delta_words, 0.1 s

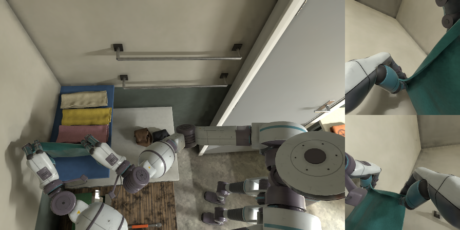R -282 805 306, -75 32 58, -25 -95 21, 0, tips 20 44 154, 27 61 154, 6 59 154. L -475 808 286, -62 33 71, 21 95 -24, 0, tips 21 -45 154, 33 -62 155, 6 -59 154. Base. Camera 2227, 7 87 48, 100 -8 0

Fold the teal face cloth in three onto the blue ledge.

R down 1 open 1t504529489i502481492m501492496 L down 1t503468487i495519491m501507496 B500500500
